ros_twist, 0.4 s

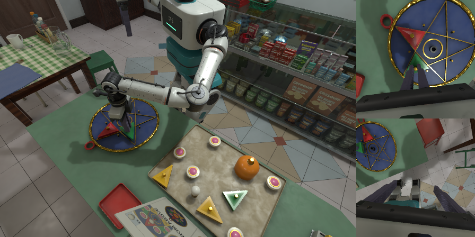R 332 -138 321, 0 0 -100, -17 -99 0, 128. L 525 270 67, 0 0 -100, -58 -82 0, 12. Base. Camera 569 815 731, -32 -55 -77, -87 49 1

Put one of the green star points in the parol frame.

right_twist: {linear: {x: 0.000, y: 0.000, z: 0.000}, angular: {x: 0.00, y: 0.00, z: 0.00}}
right_gripper: {position: 0.128}
left_twist: {linear: {x: 0.000, y: 0.000, z: -0.046}, angular: {x: 0.00, y: 0.00, z: 0.00}}
left_gripper: {position: 0.000}
cmd_vel: {linear: {x: 0.000, y: 0.000}, angular: {z: 0.000}}
